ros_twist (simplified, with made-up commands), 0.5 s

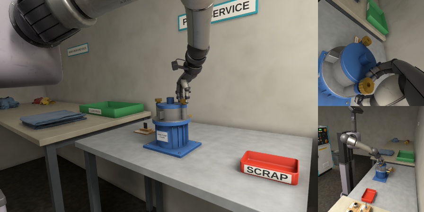R 487 -207 200, 0 -1 -100, 54 84 -1, 37, tips 13 15 105, 20 64 105, 5 63 105, -8 34 55. Base. Camera -114 -596 292, 75 64 -15, 64 -76 -5

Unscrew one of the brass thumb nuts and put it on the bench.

twist: {linear: {x: 0.000, y: -0.001, z: 0.001}, angular: {x: 0.00, y: 0.01, z: -0.02}}
gripper: {position: 0.035}
thumb: {thumb_x: 0.000, thumb_y: 0.006, thumb_z: 0.000}
index: {index_x: 0.000, index_y: -0.004, index_z: 0.000}
middle: {middle_x: 0.000, middle_y: -0.004, middle_z: 0.000}
ring: {ring_x: 0.000, ring_y: 0.000, ring_z: 0.000}
cmd_vel: {linear: {x: 0.000, y: 0.000}, angular: {z: 0.000}}
